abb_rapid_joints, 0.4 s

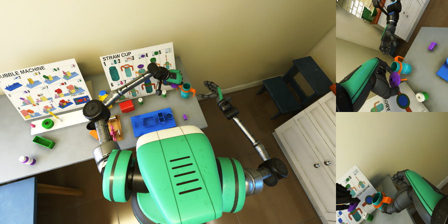R joints 37 59 -38 110 46 -14 97, 605 -144 922, 33 91 -24, 94 -34 0, 82, tips 15 -2 124, 21 95 125, 4 95 125, -12 96 122, -28 96 106. L joints 99 35 -79 88 93 -59 -40, 603 27 955, 34 4 -94, -9 100 1, 27, tips 15 -18 124, 15 -75 125, 6 -45 62, -10 -43 56, -22 -42 50. Torso joints 186. Base. Camera -17 16 1849, 44 3 -90, 8 -100 0
T_ROB_R: MoveAbsJ [36.9,58.7,-37.6,109.6,46.1,-13.8,96.9], vmax, fine, tool0;
T_ROB_R: g_MoveTo 82.0;
T_ROB_R: Set_thumb [14.9,-1.9,124.3];
T_ROB_R: Set_index [21.2,94.9,125.3];
T_ROB_R: Set_middle [4.0,95.4,125.5];
T_ROB_R: Set_ring [-12.5,95.5,121.9];
T_ROB_R: Set_little [-27.8,96.3,106.5];
T_ROB_L: MoveAbsJ [99.0,35.1,-79.4,88.5,93.1,-58.6,-40.0], vmax, fine, tool0;
T_ROB_L: g_MoveTo 27.3;
T_ROB_L: Set_thumb [14.7,-17.5,124.2];
T_ROB_L: Set_index [14.8,-74.8,125.2];
T_ROB_L: Set_middle [6.2,-44.8,62.5];
T_ROB_L: Set_ring [-10.2,-43.4,55.6];
T_ROB_L: Set_little [-22.1,-41.8,50.5];
Set_torso [186.0];
Set_base [0.0,0.0,0.0];

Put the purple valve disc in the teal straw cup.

T_ROB_R: MoveAbsJ [36.8,58.7,-37.4,109.8,45.9,-13.9,97.0], vmax, fine, tool0;
T_ROB_R: g_MoveTo 81.7;
T_ROB_R: Set_thumb [15.0,-1.8,124.4];
T_ROB_R: Set_index [21.3,95.1,125.3];
T_ROB_R: Set_middle [4.1,94.9,125.4];
T_ROB_R: Set_ring [-12.4,95.7,121.8];
T_ROB_R: Set_little [-27.4,96.3,106.7];
T_ROB_L: MoveAbsJ [97.4,20.6,-79.3,72.0,97.0,-58.6,-52.8], vmax, fine, tool0;
T_ROB_L: g_MoveTo 12.3;
T_ROB_L: Set_thumb [16.2,-35.6,121.1];
T_ROB_L: Set_index [17.5,-57.2,121.5];
T_ROB_L: Set_middle [6.2,-44.1,63.1];
T_ROB_L: Set_ring [-10.4,-42.7,55.7];
T_ROB_L: Set_little [-21.7,-41.8,50.4];
Set_base [0.2,0.1,0.0];
